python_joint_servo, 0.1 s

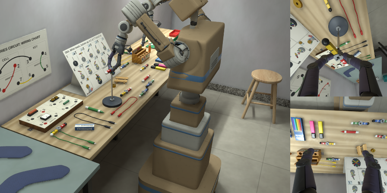R joints 141 15 -116 99 -70 44 81, 376 -163 244, 0 0 -100, 0 100 0, 126, tips 0 -74 146, 0 74 147. L joints 147 21 -127 119 -75 25 144, 380 296 222, 19 32 -93, -88 48 -1, 18, tips 0 17 145, 0 -18 146. Torso joints 420. Base. Camera -434 1622 910, 36 -79 -49, -90 -43 3
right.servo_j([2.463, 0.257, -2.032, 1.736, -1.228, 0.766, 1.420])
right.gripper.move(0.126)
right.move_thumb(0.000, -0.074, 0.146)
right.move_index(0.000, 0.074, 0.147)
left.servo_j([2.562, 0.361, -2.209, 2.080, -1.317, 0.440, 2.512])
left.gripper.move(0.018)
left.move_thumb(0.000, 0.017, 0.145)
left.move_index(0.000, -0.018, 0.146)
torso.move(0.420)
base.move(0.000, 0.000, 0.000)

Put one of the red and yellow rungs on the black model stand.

right.servo_j([2.464, 0.257, -2.032, 1.737, -1.228, 0.766, 1.421])
left.servo_j([2.547, 0.362, -2.208, 2.093, -1.309, 0.422, 2.530])
left.gripper.move(0.004)
left.move_thumb(0.000, -0.004, 0.135)
left.move_index(0.000, 0.014, 0.130)
